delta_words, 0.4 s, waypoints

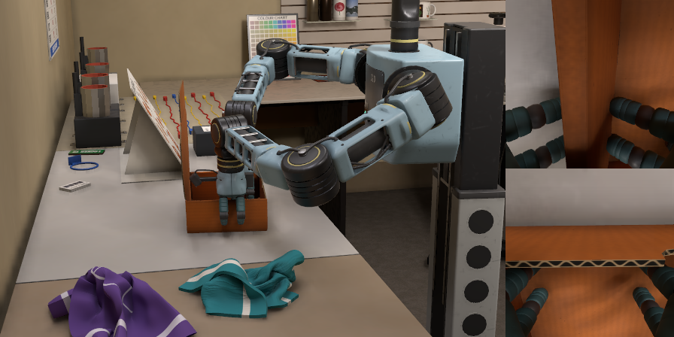R -36 559 1750, -1 100 0, 5 0 -100, 87, tips 19 -51 131, 19 52 131, -19 52 131, -19 -51 131. L -56 563 1600, 0 100 7, -5 -7 100, 26, tips 19 22 108, 19 -21 108, -19 -20 108, -19 22 108. Base. Camera 575, 0 26 97, 100 2 0

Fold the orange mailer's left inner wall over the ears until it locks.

R down 10 away 1 tipaway 0 close 1t500503501i500501501m500496501r500502501 L left 1 down 7 near 4 tipaway 2 close 19t500496498i500506497m500505498r500494498 B500500500
